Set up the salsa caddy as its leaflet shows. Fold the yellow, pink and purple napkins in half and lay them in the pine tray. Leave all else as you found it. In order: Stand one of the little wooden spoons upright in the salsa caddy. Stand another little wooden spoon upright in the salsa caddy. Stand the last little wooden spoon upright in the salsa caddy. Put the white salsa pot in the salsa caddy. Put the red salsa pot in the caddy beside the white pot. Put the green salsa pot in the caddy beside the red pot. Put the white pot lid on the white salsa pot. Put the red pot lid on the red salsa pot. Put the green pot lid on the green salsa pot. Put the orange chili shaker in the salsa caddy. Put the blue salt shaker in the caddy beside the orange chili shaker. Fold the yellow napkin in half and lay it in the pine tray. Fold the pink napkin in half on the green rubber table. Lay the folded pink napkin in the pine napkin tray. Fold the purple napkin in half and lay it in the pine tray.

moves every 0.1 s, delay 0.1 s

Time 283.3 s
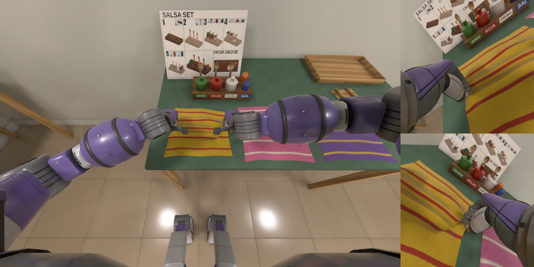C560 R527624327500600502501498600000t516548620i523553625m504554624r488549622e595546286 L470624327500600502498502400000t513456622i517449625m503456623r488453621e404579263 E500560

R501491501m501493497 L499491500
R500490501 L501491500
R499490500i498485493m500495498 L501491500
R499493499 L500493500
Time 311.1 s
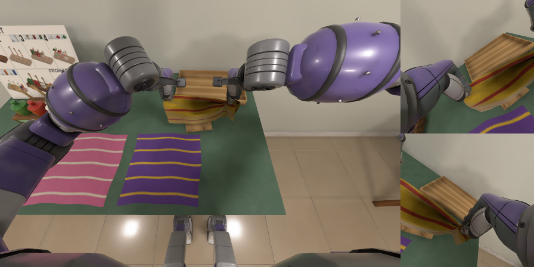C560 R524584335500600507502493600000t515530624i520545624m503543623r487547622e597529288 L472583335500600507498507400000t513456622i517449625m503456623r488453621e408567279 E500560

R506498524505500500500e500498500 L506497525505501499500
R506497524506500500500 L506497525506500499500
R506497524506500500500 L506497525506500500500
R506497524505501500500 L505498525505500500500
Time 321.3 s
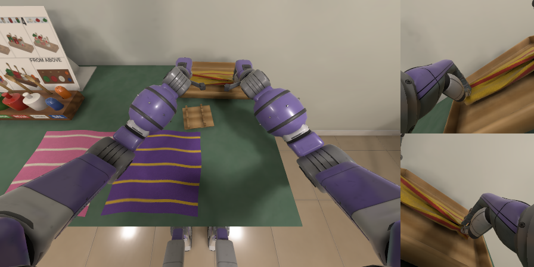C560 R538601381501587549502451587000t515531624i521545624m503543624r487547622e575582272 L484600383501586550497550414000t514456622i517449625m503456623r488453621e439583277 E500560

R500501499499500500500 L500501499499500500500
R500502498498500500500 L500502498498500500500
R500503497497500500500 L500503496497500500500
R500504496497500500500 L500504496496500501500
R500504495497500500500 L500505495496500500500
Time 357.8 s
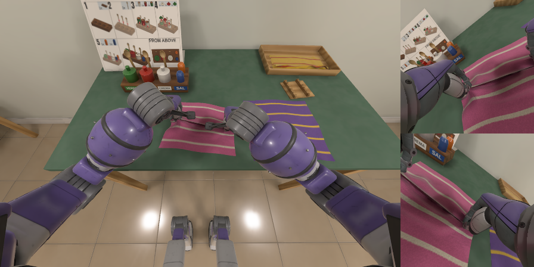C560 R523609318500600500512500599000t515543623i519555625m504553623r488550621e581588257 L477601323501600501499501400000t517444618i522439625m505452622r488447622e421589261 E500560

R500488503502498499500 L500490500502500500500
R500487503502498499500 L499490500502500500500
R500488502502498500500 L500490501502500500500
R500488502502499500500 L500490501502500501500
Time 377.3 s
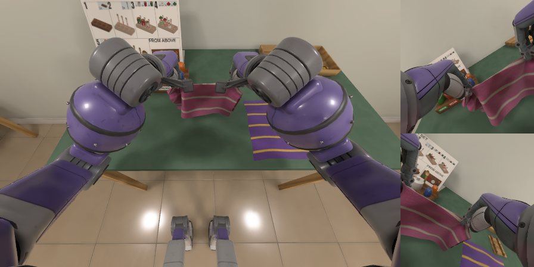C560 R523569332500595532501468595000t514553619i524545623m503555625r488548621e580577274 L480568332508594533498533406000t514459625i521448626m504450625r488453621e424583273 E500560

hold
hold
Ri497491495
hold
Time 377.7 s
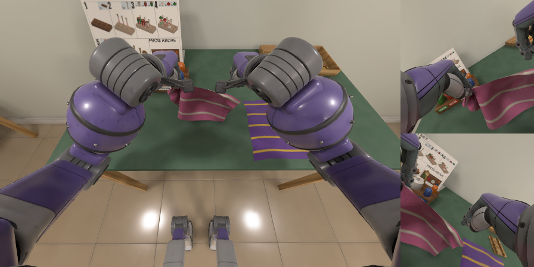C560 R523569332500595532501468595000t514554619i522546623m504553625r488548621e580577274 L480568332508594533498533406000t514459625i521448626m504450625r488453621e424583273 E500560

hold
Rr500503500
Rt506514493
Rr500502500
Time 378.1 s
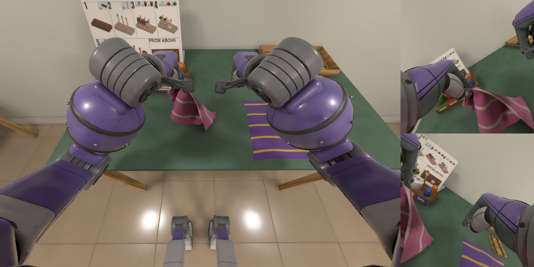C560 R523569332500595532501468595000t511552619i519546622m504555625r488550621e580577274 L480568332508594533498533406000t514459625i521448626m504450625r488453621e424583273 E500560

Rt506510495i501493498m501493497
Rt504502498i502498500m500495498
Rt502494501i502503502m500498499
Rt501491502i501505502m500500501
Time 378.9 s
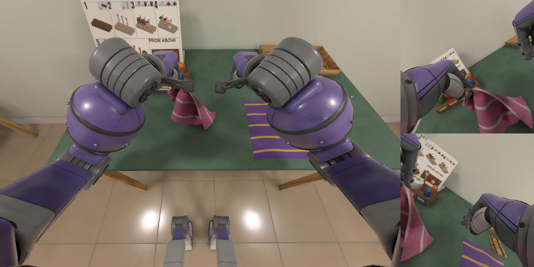C560 R523569332500595532501468595000t512548619i523547624m503555626r488551621e580577274 L480568332508594533498533406000t514459625i521448626m504450625r488453621e424583273 E500560

Ri502505502
Ri501502500
Rt500494502i500501500m500497500
Rt501495502i499500500m500496500
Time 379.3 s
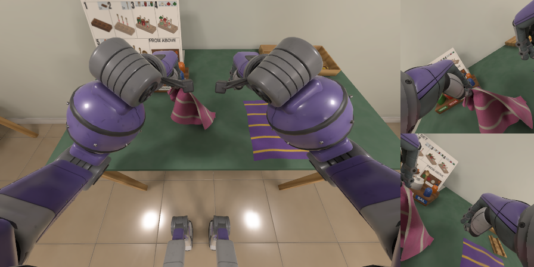C560 R523569332500595532501468595000t512541621i524552626m503554626r488551621e580577274 L480568332508594533498533406000t514459625i521448626m504450625r488453621e424583273 E500560

Rt501496502
Ri498499500
Rt501500501
Rt501501501i499499500
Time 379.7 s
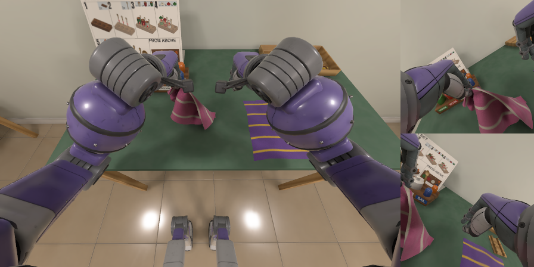C560 R523569332500595532501468595000t513537623i522552626m503551626r488551621e580577274 L480568332508594533498533406000t514459625i521448626m504450625r488453621e424583273 E500560

Rt501502501
Rt501503501
Rt501504500i499499499m501500499
R500499500t501503499i499497499m501499499
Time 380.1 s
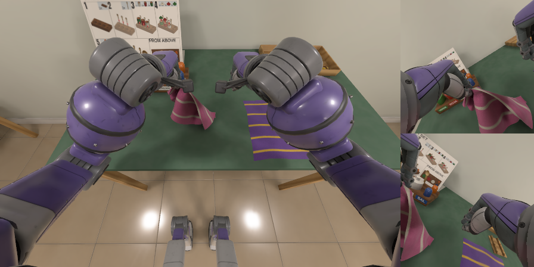C560 R523569332500595532501468595000t514539624i522551626m503551626r488551621e580577274 L480568332508594533498533406000t514459625i521448626m504450625r488453621e424583273 E500560

R500494500t502513495i498492497m501496498e493501497 L500494500501500500500e507500496
R500485500501500500500t502515494i499490496m500495498e486499493 L500485500e514496492
R500477500t501506498i500496498m500498499e483493491 L500477500501500500500e517489491
R500472500501500500500t501502500i500498499m500500499e482487493 L500472500e517483493
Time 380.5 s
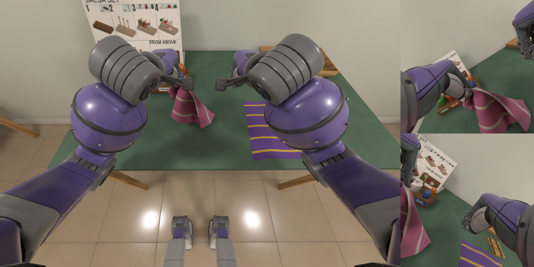C560 R523568333500595533501467595000t514542623i522550625m504549625r488551621e575581274 L480567333508594534498534406000t514459625i521448626m504450625r488453621e429585272 E500560

R499471500m500500499e484484494 L500471500e515480494
R500476500m500499500e488483492 L500476499e511481492
R500480500m500499500e491483490 L500479499501500500500e508481489
R500481499e490484488 L500481500e508482488
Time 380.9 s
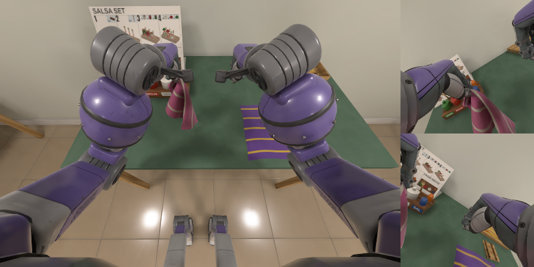C560 R523567337500594533501467594000t514541624i521551625m504550625r488551621e569584275 L480566337508594534498534406000t514459625i521448626m504450625r488453621e434588273 E500560

R500482500e489484486 L500483500500500500500e510482486
R500491500499500500500e490487480 L500491500e509484481
R500501500e490496482 L500500500498500500500e508493483
R500504500499500500500e493502491 L500504500
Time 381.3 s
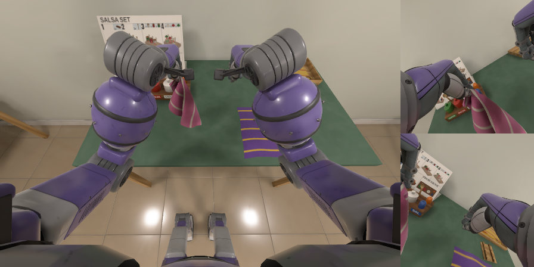C560 R523571343500595533501467595000t514541624i521551625m504550625r488551621e566588275 L480570343508594534498534406000t514459625i521448626m504450625r488453621e437591273 E500560

hold
hold
hold
hold
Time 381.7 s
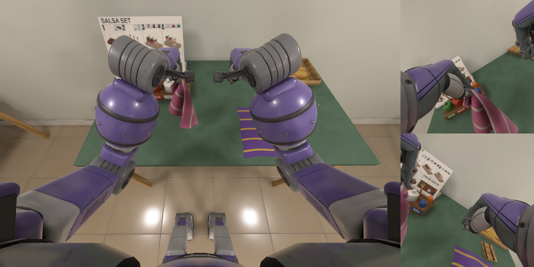C560 R523572343500595532501468595000t514541624i521551625m504550625r488551621e564589273 L480572343508594533498533406000t514459625i521448626m504450625r488453621e438591271 E500560

hold
hold
hold
R500500500
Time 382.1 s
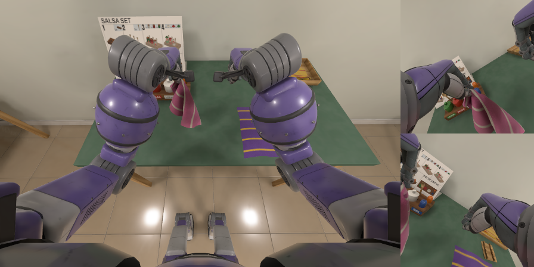C560 R523572343500595532501468595000t514541624i521551625m504550625r488551621e564589273 L480572343508594533498533406000t514459625i521448626m504450625r488453621e438591271 E500560

hold
hold
hold
hold
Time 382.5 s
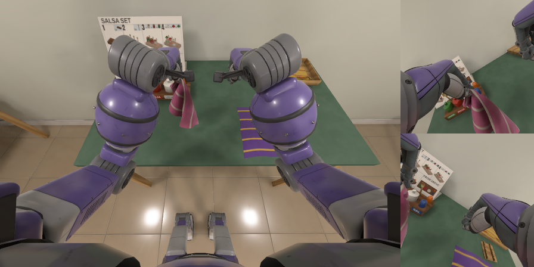C560 R523572343500595532501468595000t514541624i521551625m504550625r488551621e564589273 L480572343508594533498533406000t514459625i521448626m504450625r488453621e438591271 E500560

hold
hold
hold
hold
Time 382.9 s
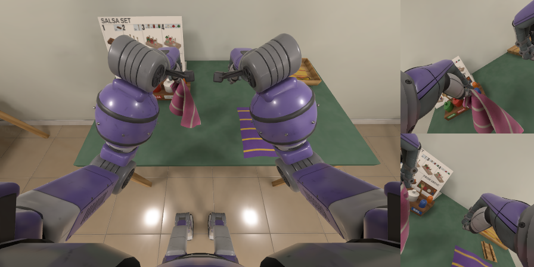C560 R523572343500595532501468595000t514541624i521551625m504550625r488551621e564589273 L480572343508594533498533406000t514459625i521448626m504450625r488453621e438591271 E500560

hold
hold
hold
hold
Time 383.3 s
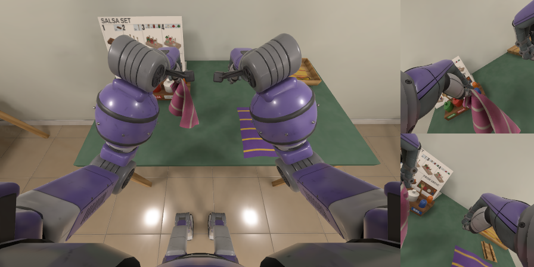C560 R523572343500595532501468595000t514541624i521551625m504550625r488551621e564589273 L480572343508594533498533406000t514459625i521448626m504450625r488453621e438591271 E500560

hold
hold
hold
hold
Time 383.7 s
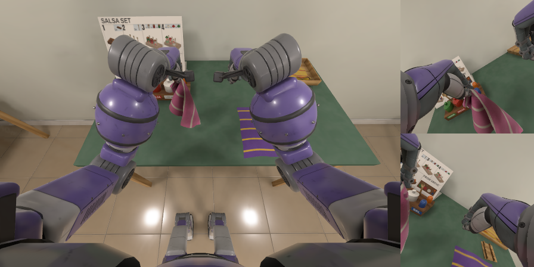C560 R523572343500595532501468595000t514541624i521551625m504550625r488551621e564589273 L480572343508594533498533406000t514459625i521448626m504450625r488453621e438591271 E500560

hold
hold
hold
hold
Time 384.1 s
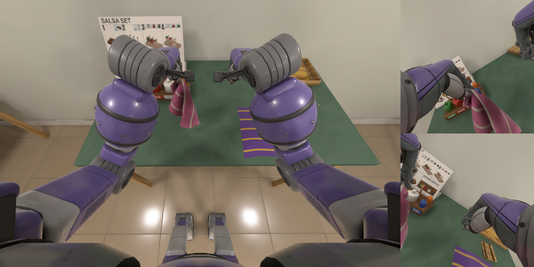C560 R523572343500595532501468595000t514541624i521551625m504550625r488551621e564589273 L480572343508594533498533406000t514459625i521448626m504450625r488453621e438591271 E500560

hold
hold
hold
hold
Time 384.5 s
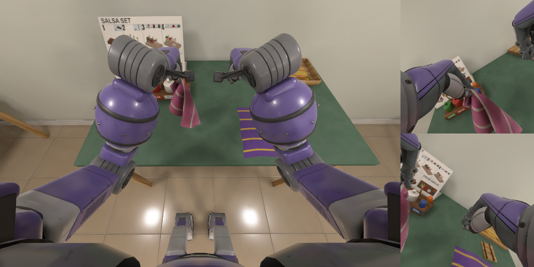C560 R523572343500595532501468595000t514541624i521551625m504550625r488551621e564589273 L480572343508594533498533406000t514459625i521448626m504450625r488453621e438591271 E500560

hold
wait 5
L497500499500497500500
L495500498500494501500e495498503
L493501498499492501500e490495505
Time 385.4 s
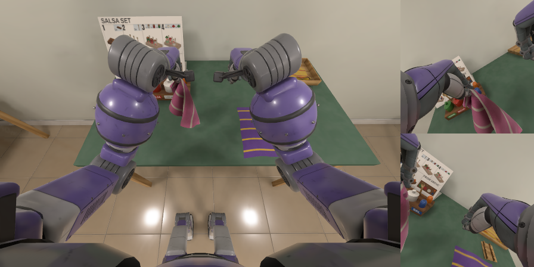C560 R523572343500595532501468595000t514541624i521551625m504550625r488551621e564589273 L479572342507594533501533406000t514459625i521448626m504450625r488453621e438591272 E500560

L491501498499490501500e494496504
L489501497499489501500e500498502
L490501497499489500500e503500502
L490500497499489500500
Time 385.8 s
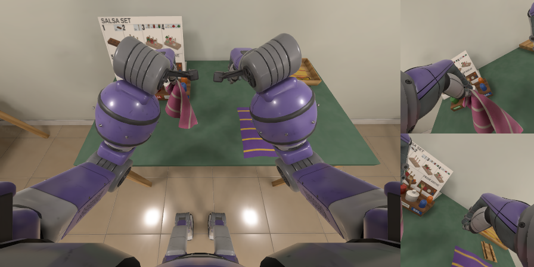C560 R523572343500595532501468595000t514541624i521551625m504550625r488551621e564589273 L475572341501595532514532406000t514459625i521448626m504450625r488453621e437590273 E500560

L490500497499489501500
L490500497499489501500
L490501498499489501500
L490501498499489501500
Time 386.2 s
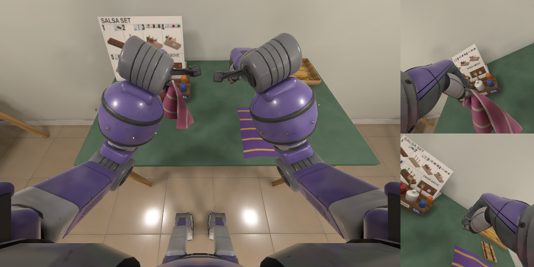C560 R523572343500595532501468595000t514541624i521551625m504550625r488551621e564589273 L470572340496595531529531409000t514459625i521448626m504450625r488453621e438589274 E500560

L490501497499489501500
L490501497499489501500e515503498
L490501498499489501500e526507493
L491501497499489502500e528507492
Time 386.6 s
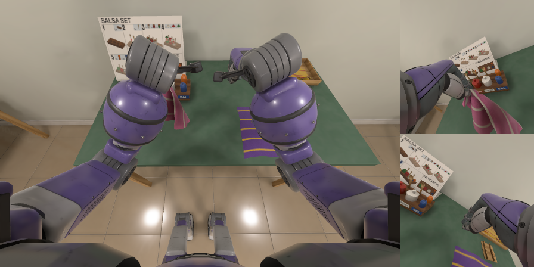C560 R523572343500595532501468595000t514541624i521551625m504550625r488551621e564589273 L466573339490595529542530414000t514459625i521448626m504450625r488453621e441590274 E500560

L491501497499489502500e524505493
L491503498499489501500e520504494
L491504499499489501500e516502496
L492504499499489501500e514501497
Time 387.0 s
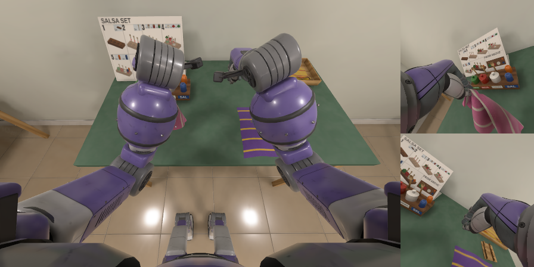C560 R523572343500595532501468595000t514541624i521551625m504550625r488551621e564589273 L462573338485596525555529422000t514459625i521448626m504450625r488453621e452592270 E500560

L493505499499489501500e512501497
L493508499499492500500e503502496
L492511499499496500500
L492513500499497499500
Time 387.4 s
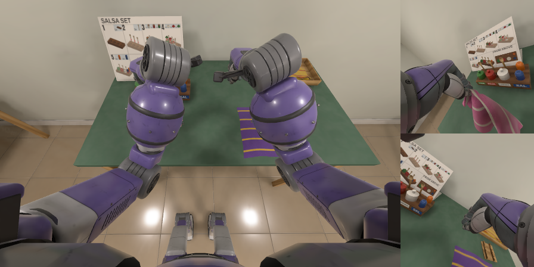C560 R523572343500595532501468595000t514541624i521551625m504550625r488551621e564589273 L458576337481596521566528430000t514459625i521448626m504450625r488453621e456593269 E500560

L494514500499497499500
L496515500499498499500
L496515501499498499500
L496515501499498499500
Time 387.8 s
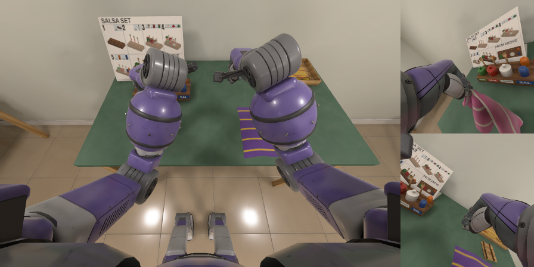C560 R523572343500595532501468595000t514541624i521551625m504550625r488551621e564589273 L456582337481596519569527433000t514459625i521448626m504450625r488453621e454595266 E500560

L496514501499497499500
L497511501
L499508500
L499504500500499500500
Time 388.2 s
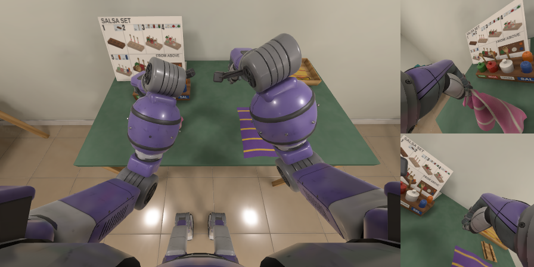C560 R523572343500595532501468595000t514541624i521551625m504550625r488551621e564589273 L454588337482597517571525434000t514459625i521448626m504450625r488453621e454597263 E500560

hold
hold
hold
hold
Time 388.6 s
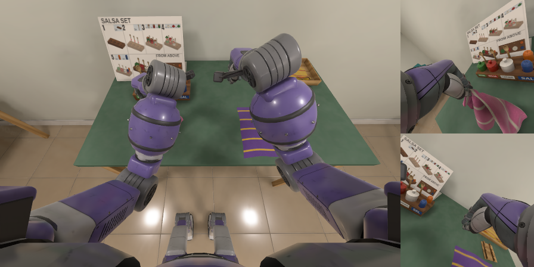C560 R523572343500595532501468595000t514541624i521551625m504550625r488551621e564589273 L454589337482597516572525435000t514459625i521448626m504450625r488453621e454597262 E500560

hold
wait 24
R497502499t501502499 L497502500500502499500
R494504499t501496500i500504501m500506501r499507501 L494504501499504499500
R491507498499500500500t501482501i501521502m500516501r499516502 L490506501499506499500
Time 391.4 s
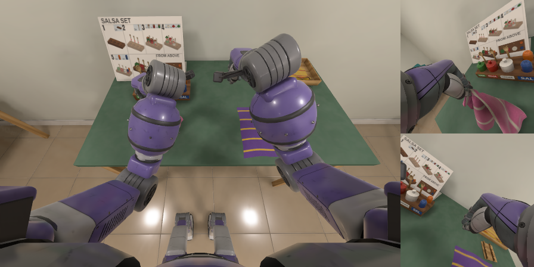C560 R522573342500595532501468595000t514541624i521551625m504550625r488551621e563589272 L453590337483597517571524434000t514459625i521448626m504450625r488453621e453597261 E500560

R490508497498500500500t501472501i500525501m500526501r500527501 L488507502499508499500
R489509497t500476500i499521499m500525499r501520499 L487508502499509499500
R488509497499500500500i499514498 L487509502499508499500
R488509497499500500500r500507499 L487509501499508499500
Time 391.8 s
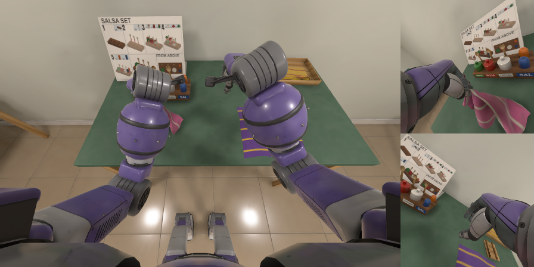C560 R518576341500595530501470595047t515515625i521576626m504577625r487577622e561590272 L448593338486598516563522425000t514459625i521448626m504450625r488453621e447599258 E500560

R489509497499499500500 L487508502499508499500e481502493
R489509497498499500500 L487508502499508499500e474500494
R489509497 L487508502499508499500e470498494
R489508497499500500500e501498502 L487508501499508499500e475498492
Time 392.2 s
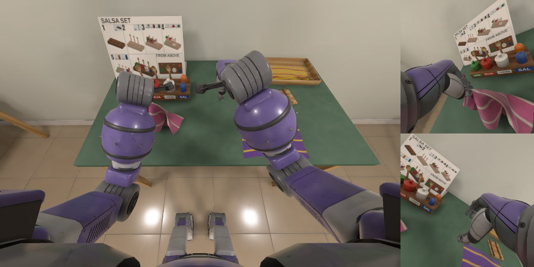C560 R513580340500596528500472596055t515512624i521582625m504581625r487582622e558592270 L443596339489598516554520418000t514459625i521448626m504450625r488453621e437599255 E500560

R488510497499500500500e506496504 L487509501498509499500
R489509497499500500500e502498503 L488508501499509499500
R489509497498500500500 L487508501499509499500
R489509497 L486509500499509499500
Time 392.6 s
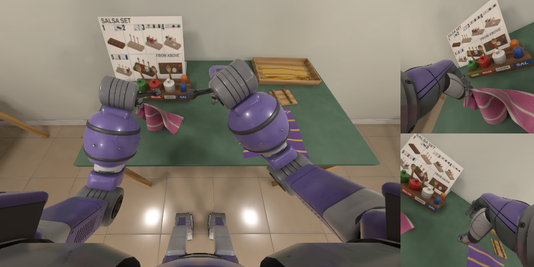C560 R509584339500596527500473596055t515512624i521582625m504581625r487582622e559591272 L438600339492598516544518412000t514459625i521448626m504450625r488453621e431598252 E500560

R489508497499499500500 L487508500500509500500
R489509497499499500500 L488508500500510500500
R489509498499500500500 L487508500499510500500
R488509497499500500500 L486508500499510500500
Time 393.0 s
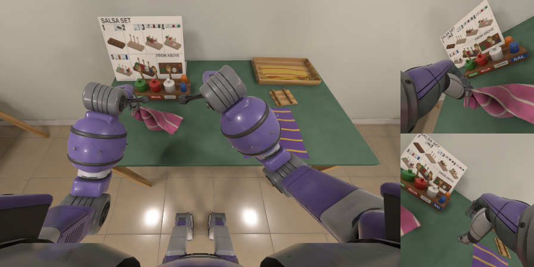C560 R503588337500597524499476597055t515512624i521582625m504581625r487582622e555592270 L432604339495599515529516406000t514459625i521448626m504450625r488453621e422597246 E500560

R489509497499500500500 L487508500500510499500
R489509497498500500500 L487508499500510499500
R489509497 L487508499499510500500
R488509497 L487508500499510500500
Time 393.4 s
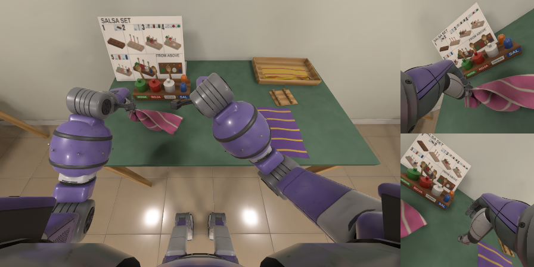C560 R499591336500597523499477597055t515512624i521582625m504581625r487582622e553593270 L427607339498599515517515403000t514459625i521448626m504450625r488453621e416595243 E500560

R489509498499499500500 L487508500499509500500
R492507498 L490506500500507500500
R494505498499500500500 L493504500500505500500
L497503500
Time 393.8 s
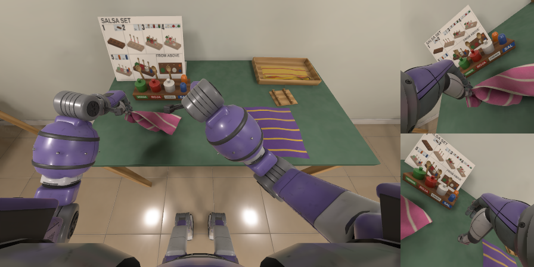C560 R495595335500598521499479598055t515512624i521582625m504581625r487582622e550594268 L422610339500599514504514401000t514459625i521448626m504450625r488453621e410593240 E500560

L499501500500501499500
hold
hold
hold
